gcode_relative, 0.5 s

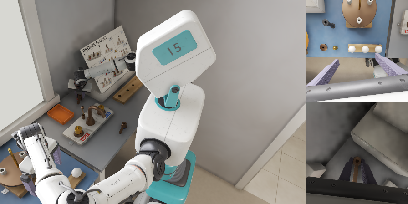R 659 -272 32, 28 -30 -91, -91 -37 -15, 28. L 404 339 231, 0 0 -100, 0 -100 0, 128. Base. Camera -2 649 1087, 14 -71 -69, -94 -32 14

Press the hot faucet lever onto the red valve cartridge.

T1 G91 G1 X0.3 Y0.2 Z36.4 A0.0 B0.0 C0.0 S0.0
